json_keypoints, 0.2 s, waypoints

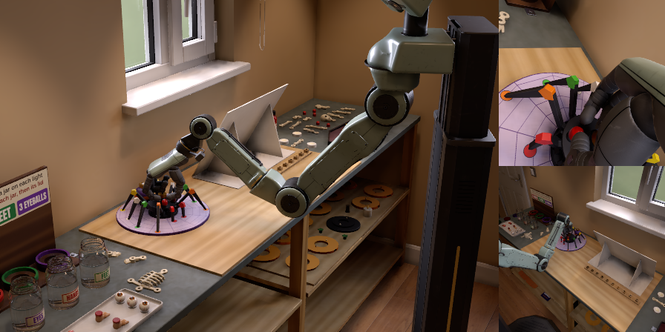R 723 -87 70, 1 0 -100, 98 17 1, 5, tips 23 39 129, 24 73 131, 8 52 90, -14 48 80. Base. Camera 281 1857 979, 9 -92 -37, -100 -10 1
{"arm": {"points": [722.7, -87.0, 189.7, 711.3, -89.1, 69.6, 735.7, -84.8, 69.8], "thumb": [22.6, 38.6, 128.6], "index": [24.1, 72.9, 131.0], "middle": [8.3, 52.0, 89.5], "ring": [-13.8, 48.3, 79.9]}, "base": [0.0, 0.0, 0.000]}

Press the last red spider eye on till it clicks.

{"arm": {"points": [723.6, -86.9, 191.1, 714.2, -88.7, 71.0, 734.4, -85.1, 71.2], "thumb": [22.5, 40.7, 128.6], "index": [24.5, 68.0, 131.0], "middle": [8.3, 52.4, 89.3], "ring": [-13.9, 48.5, 79.6]}}
